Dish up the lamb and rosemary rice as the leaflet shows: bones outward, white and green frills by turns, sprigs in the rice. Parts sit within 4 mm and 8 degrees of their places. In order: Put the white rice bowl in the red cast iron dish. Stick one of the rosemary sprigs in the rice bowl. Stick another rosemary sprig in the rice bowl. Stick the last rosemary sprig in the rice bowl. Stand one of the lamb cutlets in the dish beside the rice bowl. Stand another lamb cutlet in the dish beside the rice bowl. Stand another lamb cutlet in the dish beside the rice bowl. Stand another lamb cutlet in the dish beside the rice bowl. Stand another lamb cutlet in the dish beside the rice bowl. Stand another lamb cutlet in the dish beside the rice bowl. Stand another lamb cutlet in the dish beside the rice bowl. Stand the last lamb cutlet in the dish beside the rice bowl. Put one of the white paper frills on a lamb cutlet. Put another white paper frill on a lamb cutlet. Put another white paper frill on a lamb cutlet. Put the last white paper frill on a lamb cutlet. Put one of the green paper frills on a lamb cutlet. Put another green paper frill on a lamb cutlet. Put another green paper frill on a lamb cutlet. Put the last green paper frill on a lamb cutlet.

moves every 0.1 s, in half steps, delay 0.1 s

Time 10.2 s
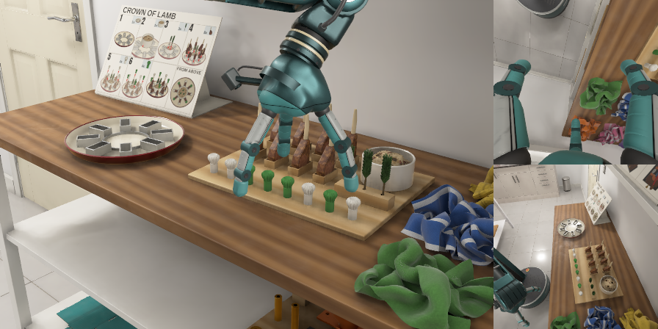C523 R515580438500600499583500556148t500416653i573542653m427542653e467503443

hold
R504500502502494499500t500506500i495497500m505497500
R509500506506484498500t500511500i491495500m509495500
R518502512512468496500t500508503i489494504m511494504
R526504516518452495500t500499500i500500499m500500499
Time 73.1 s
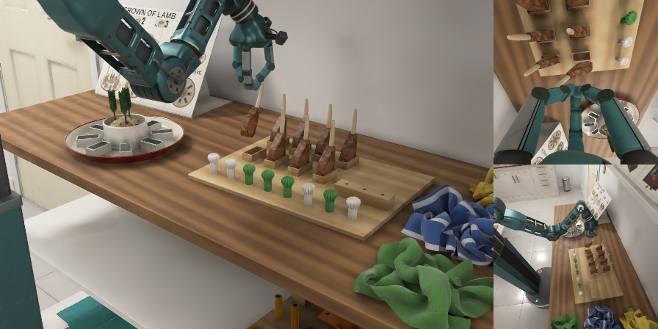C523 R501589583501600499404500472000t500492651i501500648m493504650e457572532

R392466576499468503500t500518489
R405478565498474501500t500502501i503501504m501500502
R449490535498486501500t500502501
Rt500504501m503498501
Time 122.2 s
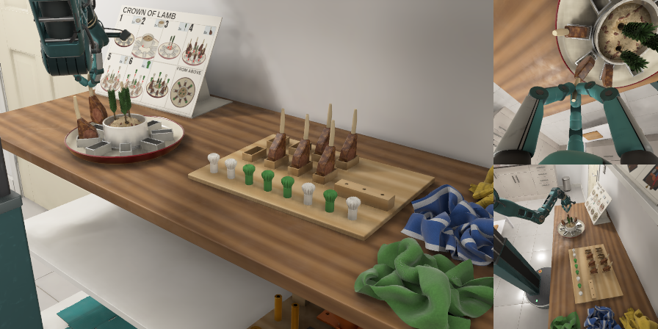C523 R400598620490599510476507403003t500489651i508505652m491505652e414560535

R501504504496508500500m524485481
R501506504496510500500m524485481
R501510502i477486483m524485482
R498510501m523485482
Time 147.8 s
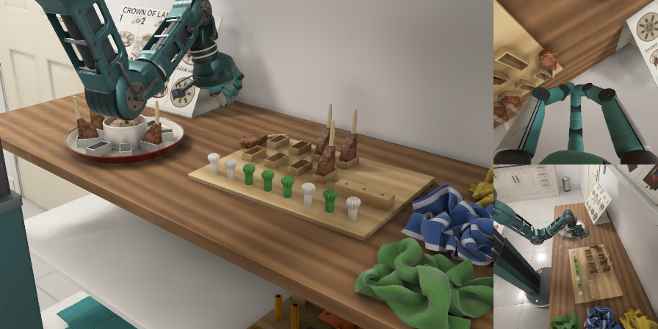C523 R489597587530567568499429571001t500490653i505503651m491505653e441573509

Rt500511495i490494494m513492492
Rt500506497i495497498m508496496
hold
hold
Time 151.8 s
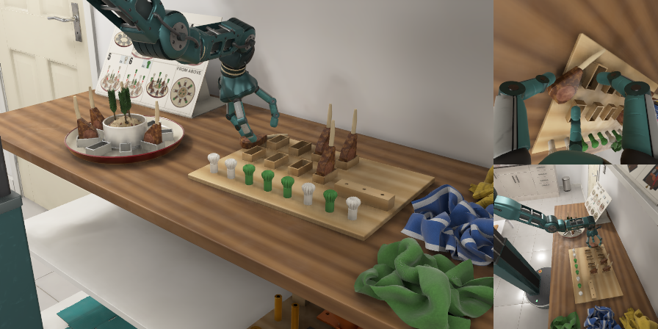C523 R505623594539592490566465434075t500454653i540523652m461523652e459552534

R500512500
R500510500
R500512500
R500512500
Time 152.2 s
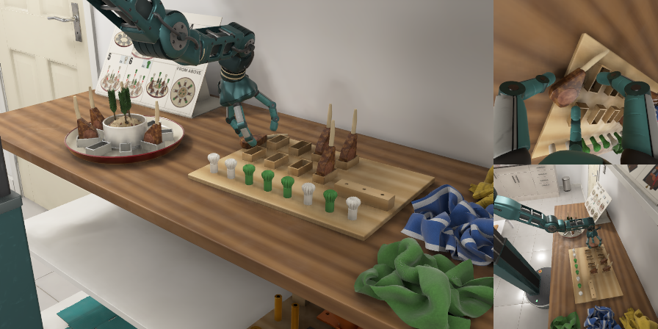C523 R505625594539592491566465434075t500454653i540523652m461523652e459552534

R500512500
hold
hold
hold
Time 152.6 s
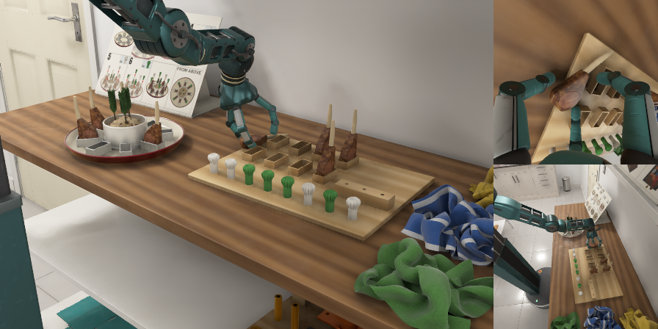C523 R505627594539592491566465434075t500454653i540523652m461523652e460551534

Rt500505500i496498500m504498500
hold
R500498500t500505500i496498500m504498500
Rt500505500i496498500m504498500
Rt500505500i496498500m504498500
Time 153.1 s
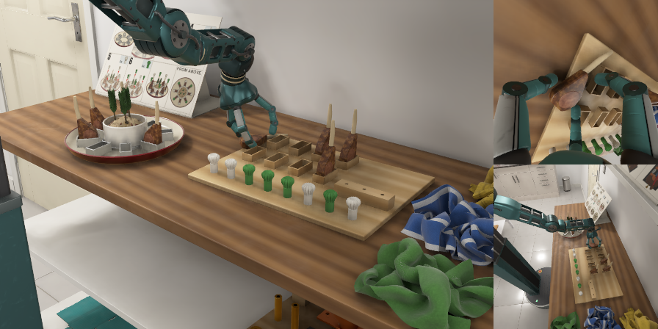C523 R505627594539592491566465434067t500459653i537521652m464521652e460551534

Rt500505500i496498500m504498500
Rt500505500i496497500m504498500
Rt500502500i496497500m504498500
Rt500500499i496498500m499500500
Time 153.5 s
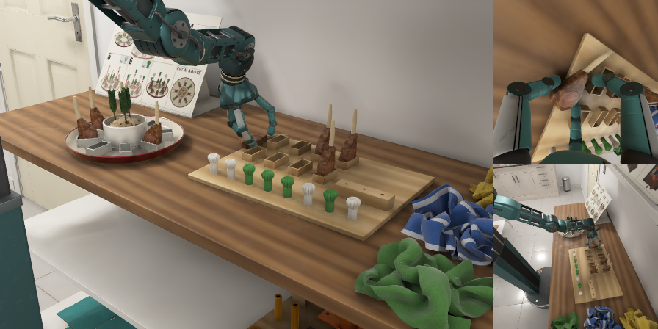C523 R505627594539592491566465434057t500464653i533519652m467519652e460551534

Ri496498500
Ri496498500
Ri496498500
Rt500499500i496498500
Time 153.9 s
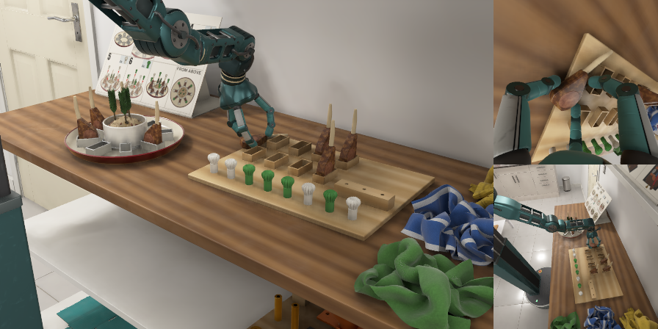C523 R505627594539592491566465434054t500464652i527516652m467519653e460551534

R500500500i496498500
Ri499499500m501499500
Rt500505499i493496497m508496498
Rt500506499
Rt500506499i493496497m508495498
Rt500507499i494496498m508495498
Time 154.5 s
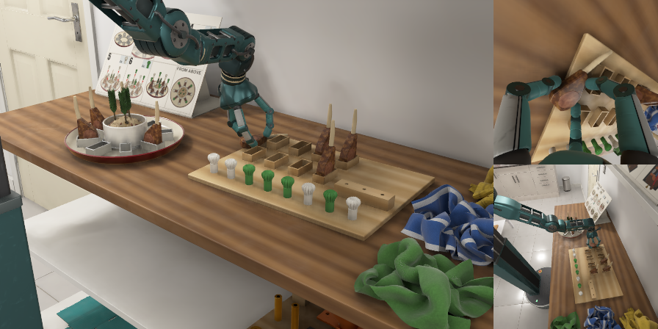C523 R505627594539592491566465434048t500465652i523513651m469518652e460551534

Rt500507498i493496498m509495497
Rt500508498i493496498m510494497
R500498500t500510497i491495497m512493496
R500484500t500511497i490494496m513492496
R500466500t500512497m513492496
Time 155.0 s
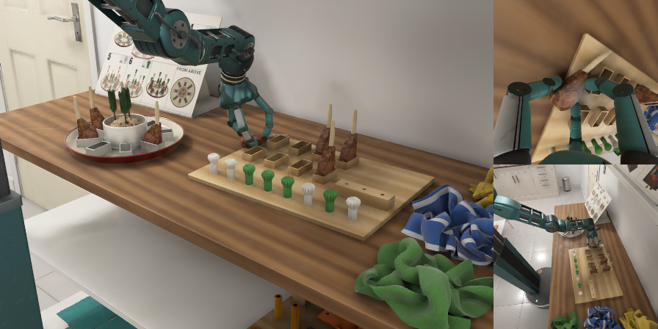C523 R505627594539592491566465434046t500466652i521512651m470517652e460551534

R500448500t500513496i490494496m513492496
R499442498500494500500t500515495m513492495
R504450499502472499500
R506464500502450499500i491494496m512491495
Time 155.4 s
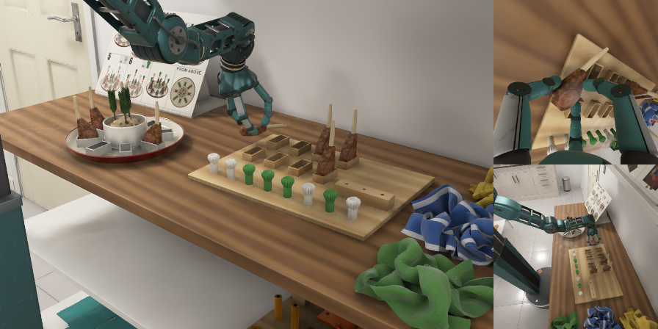C523 R505618594539592491567465435043t500465652i519511651m472516651e458553532

R509482496502432499500m512491495
R509492495502422499500i492494495m512491495
R507502491501416502500i492493495m511491495
R505502492500416500500i492493496m511490496
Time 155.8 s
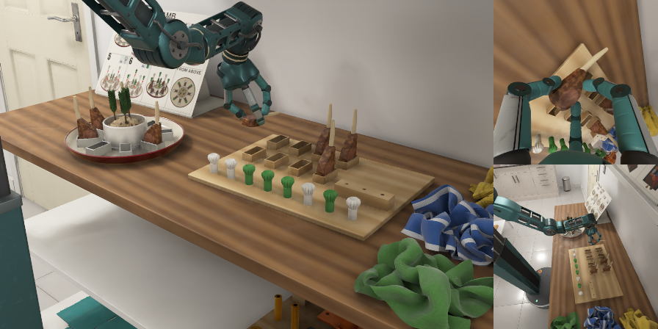C523 R507613594539591511589465469042t500465652i519511651m473516651e460555529

R505504490502416499500i492493496m511490496
R503506486502416499500i493493496m511490496
R504506481500416500500i493493496m511490495
R501504480500416500500i493493496m511489495
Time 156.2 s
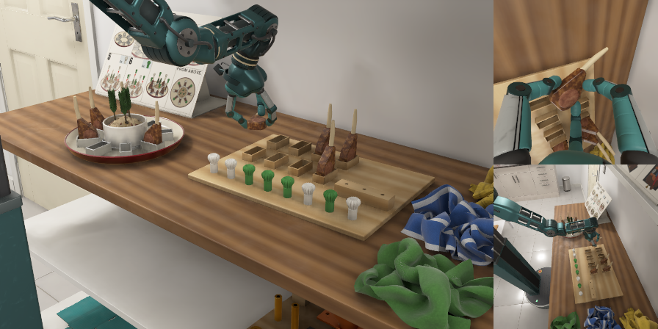C523 R507614592526591531591465524042t500465652i519511651m473516651e465553528

R498502479502416499500i493492496m510489495
R498500477503416497500i493492496m510489495
R497498475503416497500i493492496m510489495
R496496472501416497500i494492496m510488495
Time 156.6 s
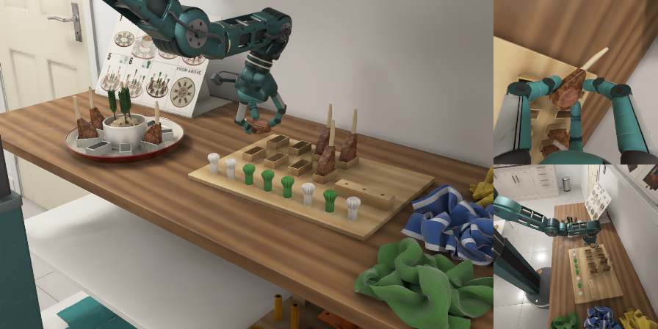C523 R507615588505591542561464570042t500465652i519511651m473516651e470549528

R495492470499416498500i494492496m509488495
R492492469499416496500i494492497m509488496
R493490471499416496500i494492497m509488496
R493494471497418499500i495492497m509488496
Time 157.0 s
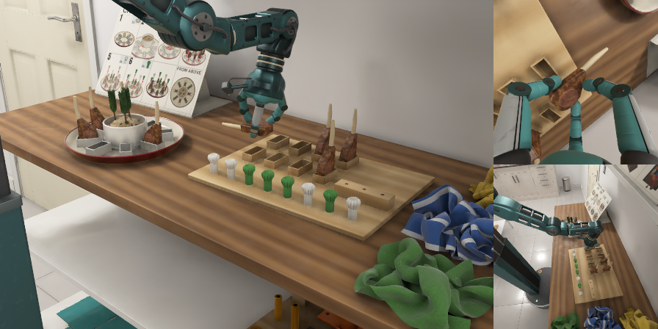C523 R505614582482591538511463592042t500465652i519511651m473516651e472546529

R494502474496422500500t500516495i495492497m509488496
R496516478498430501500i495492497m509488496
R497526486498452501500i495492497m509488496
R500532494498476501500i496492497m509487496
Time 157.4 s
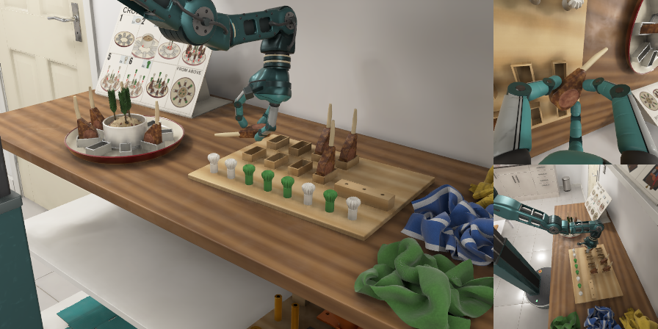C523 R504614576465591521461465585042t500465652i519511651m473516651e473544531

R499524498i496492497m509487496
Ri496492497m508487496
Ri496492497m508487496
Ri496492497m508487496
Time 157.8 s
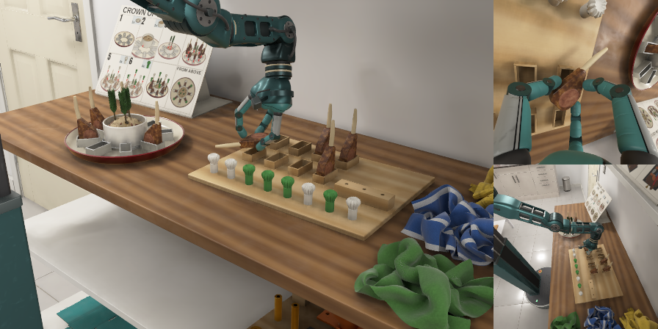C523 R503619575462591516452465581042t500465652i519511651m473516652e474540533

Ri497492497m508487496
Ri497492497m508487496
R500502500i497492497m508487495
R500504500i497491497m508487495e499508498
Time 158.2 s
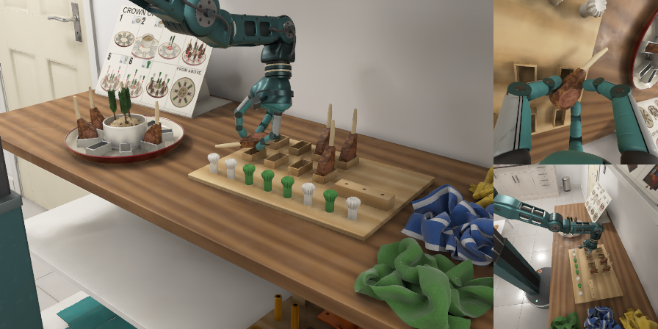C523 R504619575462591517452466581042t500465652i519511651m473516652e474541533

R500506500i497491497m508487495e499510498
R500508500i498491497m507487496e499512498
R500508500i498491497m507487496e500508500
R500508500i498491497m507487496e500510500
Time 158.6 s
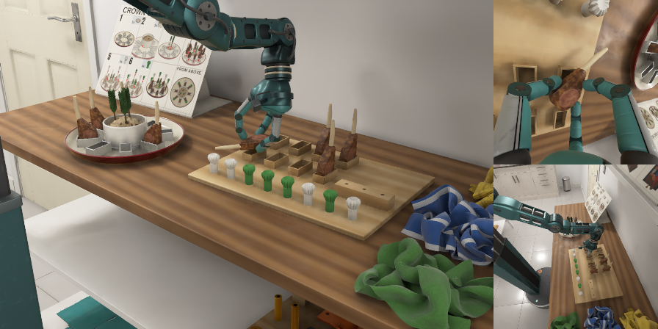C523 R504620575463591517452466581042t500465652i519511651m473516651e474542533

R500508500i498491497m507487496e500510500
R500508500i498491497m507487496e500510500
R500508500i498491497m507487496e500508500
R500508500t500516494i498491498m507487496e499506498
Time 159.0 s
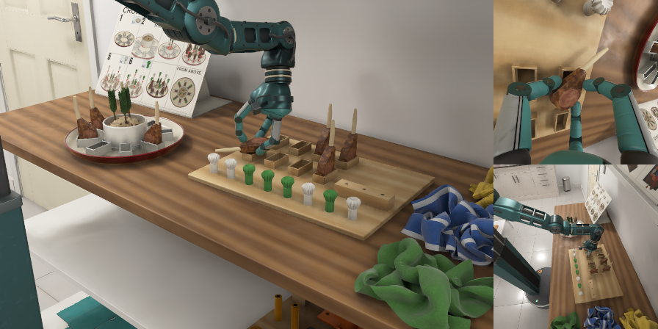C523 R504622575462591517452466581042t500465652i519511651m473516651e474544533

R500508500i498491498m508487496e499506496
R500508500i497491498m508487496e499506496
R500500500t500515495i497491498m508487496
Ri497491498m508487495
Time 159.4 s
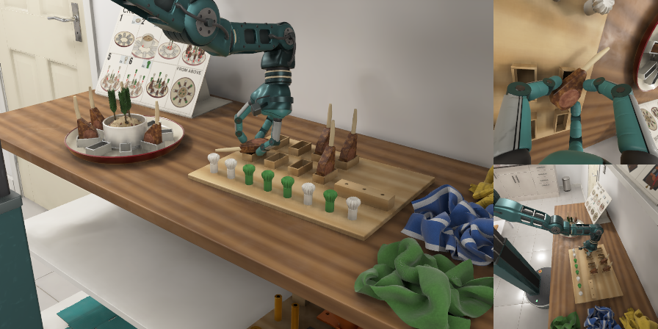C523 R504622575462591517452465581043t500466652i519511650m472516652e474545533

Ri497491498m508487496
Ri497491498m508487496
Ri497491498m508487496
Rt500510497i498495499m506493498
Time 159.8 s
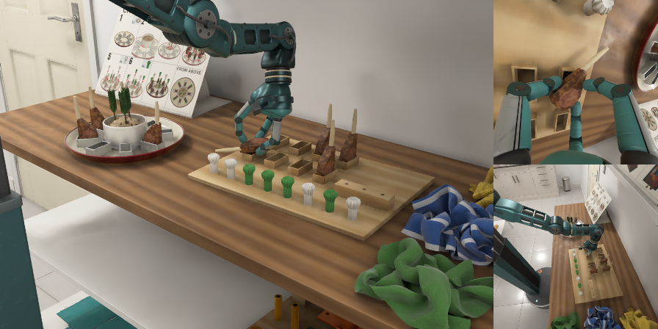C523 R504622575462591517452466581042t500466652i519511651m472516652e474546533

Rt500502500i500499500m501498500
Rt500499500i501500500m499500500
Rt500499500i502501500m499501500
Rt500499499i503502500m499501499
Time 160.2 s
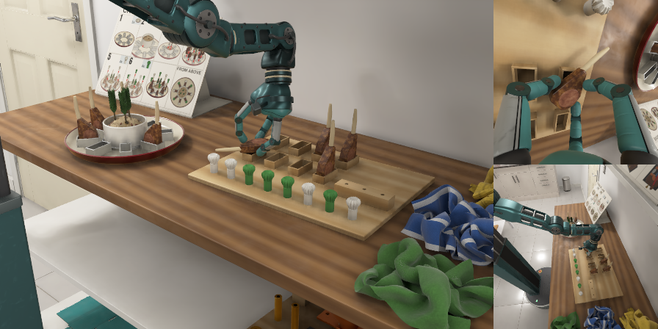C523 R504622575462591517452466581045t500463652i519511651m471517652e473546533

Rt500498499m499501499
Rt500493500i510506501m495503500
Rt500491500i514508501m493504500
Rt500494501i513507501
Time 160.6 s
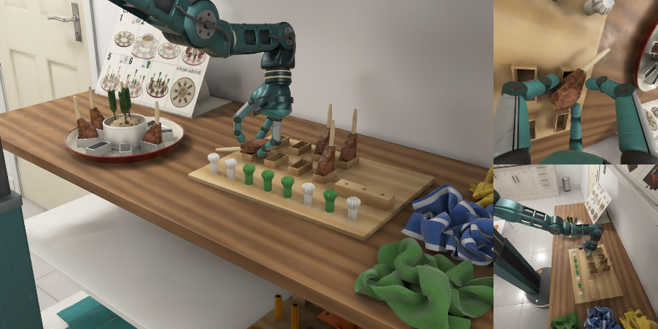C523 R504622575462591517452466581056t500459652i525515651m467519652e473546533

Rt500499501m497501501
Rt500503501
Rt500503500
hold
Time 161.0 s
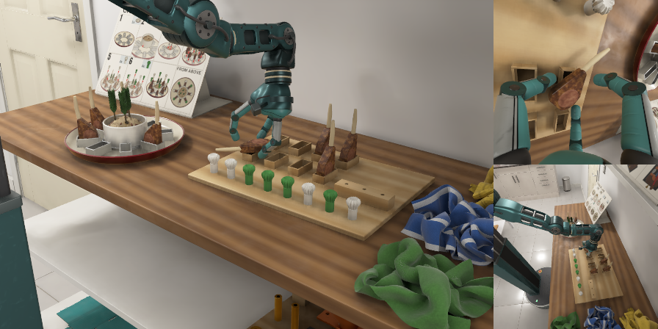C523 R504622575463591517452466581068t500457653i535520652m463521653e473546533

hold
R500482500t500504500i497498501m504498500
R500462500t500509500i492496500m509495499
R498450501499496496500t500512500i490494500m511494499
R496450500495490491500t500512500i490494500m511494500
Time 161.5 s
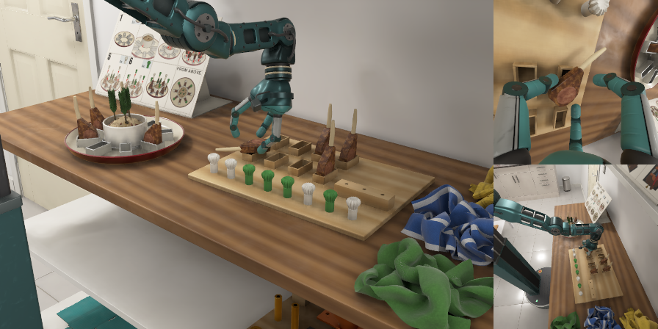C523 R504619575463591517452466581061t500461652i533519652m466519653e472548532

R487458501487478477500t500508500m507496500
R481468501482468464500t500504499i495497499m505497499
R470482499476460449500t500502500i499499500m502499500
R464490497472458438500t500501500i499499500m502499500
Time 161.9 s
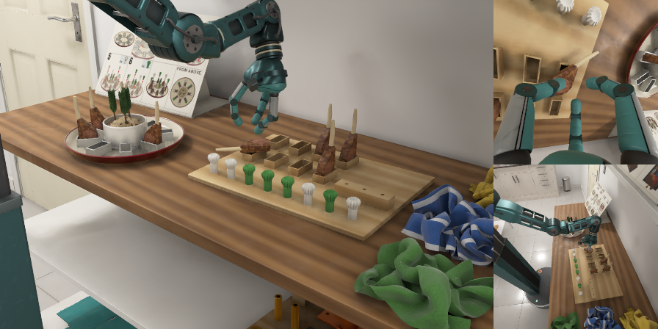C523 R502610575475597506438480575038t500473652i523514652m476514652e465554532

R459494494471456432500t500506498i493496497m507496497
R460496492475454430500t500501500i499499500m501499500
R459500488480452431500t500502499i498499499m502499499
R460502485480450433500t500505499i494496498m506496498
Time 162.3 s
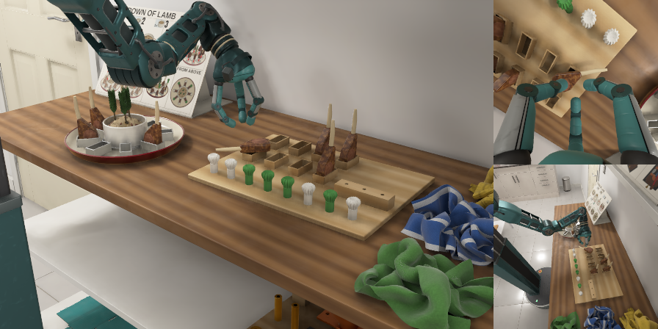C523 R496608573521597487419525553028t500477651i519511651m481511651e445566529

R460506485482446436500t500499501i500500501m500500501
R462510485481446441500t500503499i495497498m505497498
R467518487483450451500t500497501i504502502m496502502
R475528490487460460500t500499501
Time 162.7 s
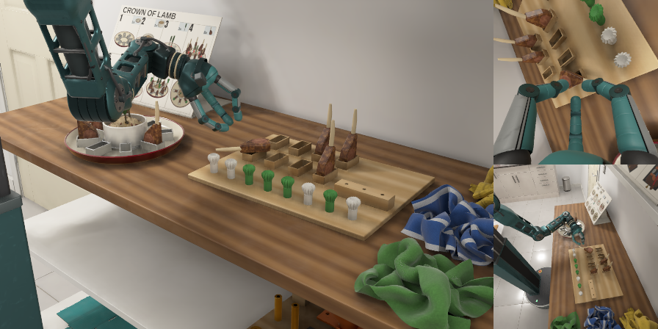C523 R489608570565576492426565518025t500478651i517510651m483510651e429578513

R485536495491474476500
R493540498496488489500t500499501
R498526501499496496500
hold
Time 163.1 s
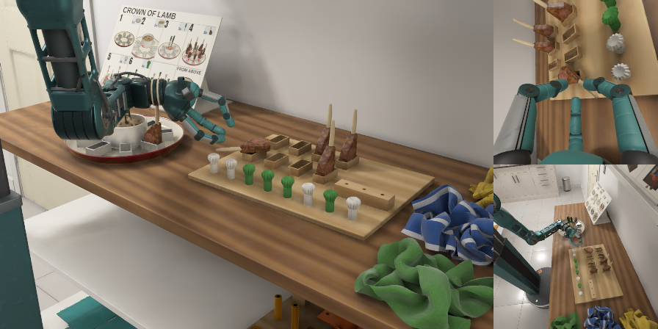C523 R486614569579561501439579499030t500477652i520512652m480511652e426581503

hold
hold
hold
hold
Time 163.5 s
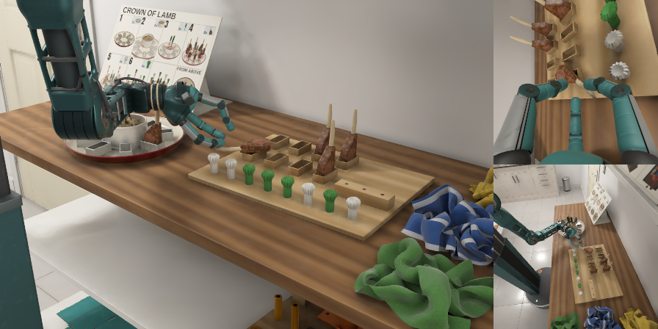C523 R486615569579561501439579499030t500476653i520512652m480512652e426581503

R501502502
R503508501501496502500
R503510503
R503512501499496503500
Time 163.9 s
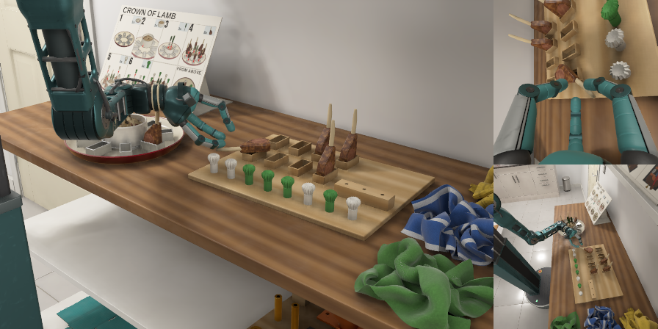C523 R486616570579562503438579498030t500476653i520512652m480512652e426581503

R503510501498496501500
R503512501500496500500
R500512500
R500512500
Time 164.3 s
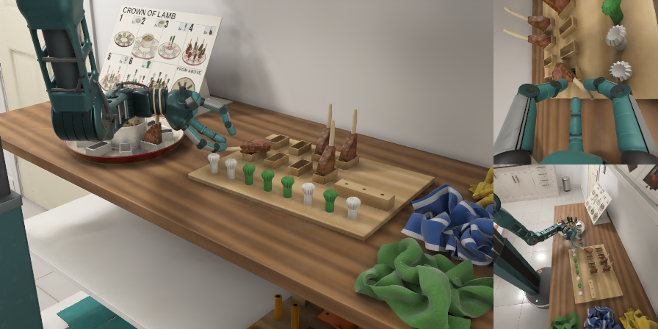C523 R486619570578562504438578497030t500476653i520512652m480512652e426581503

R500512500
R500512500
R500512500
R500512500
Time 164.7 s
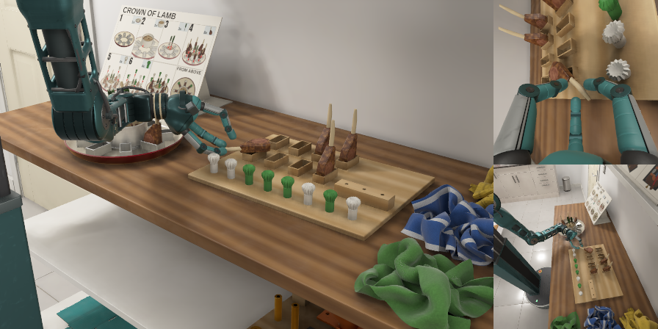C523 R486621570578562505438579496030t500476653i520512652m480512652e426581503

R500512500
R500512500
R500512500
R500512500
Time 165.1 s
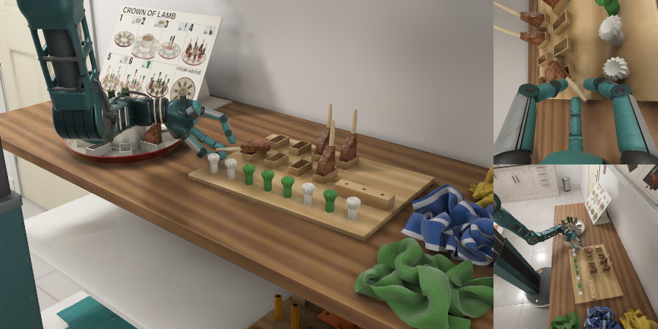C523 R486624570578562505438579497030t500476653i520512652m480512652e426581504

R500510500
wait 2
R500500500
hold
Rt500504500i497498500m503498500
Rt500505500
